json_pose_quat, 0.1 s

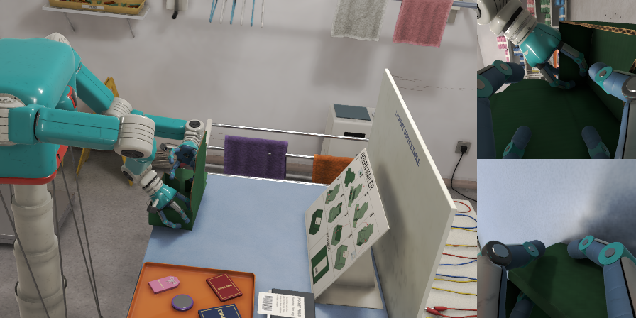R 481 -120 37, 68 -16 -72, -34 80 -50, 32, tips 0 -23 123, 23 0 123, 0 23 123, -23 0 123. L 469 57 104, -18 -97 -17, -67 24 -70, 79, tips 0 46 124, 46 0 123, 0 -45 123, -46 0 123. Base. Camera 481 -1591 1087, 9 87 -49, 99 -5 9
{"right": {"position": [0.481, -0.120, 0.037], "rotation": [0.328, -0.259, 0.890, -0.184], "gripper": 0.032, "thumb": [0.000, -0.023, 0.123], "index": [0.023, 0.000, 0.123], "middle": [0.000, 0.023, 0.123], "ring": [-0.023, 0.000, 0.123]}, "left": {"position": [0.469, 0.057, 0.104], "rotation": [0.297, 0.224, -0.731, 0.572], "gripper": 0.079, "thumb": [0.000, 0.046, 0.124], "index": [0.046, 0.000, 0.123], "middle": [0.000, -0.045, 0.123], "ring": [-0.046, 0.000, 0.123]}, "base": [0.000, 0.000, 0.000]}

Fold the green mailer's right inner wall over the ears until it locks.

{"right": {"position": [0.483, -0.120, 0.025], "rotation": [0.334, -0.256, 0.887, -0.189], "thumb": [0.000, -0.024, 0.123]}, "left": {"position": [0.469, 0.059, 0.092], "rotation": [0.310, 0.235, -0.724, 0.569], "gripper": 0.081, "thumb": [0.000, 0.048, 0.123], "index": [0.046, 0.000, 0.124], "middle": [0.000, -0.046, 0.124], "ring": [-0.059, 0.000, 0.121]}}
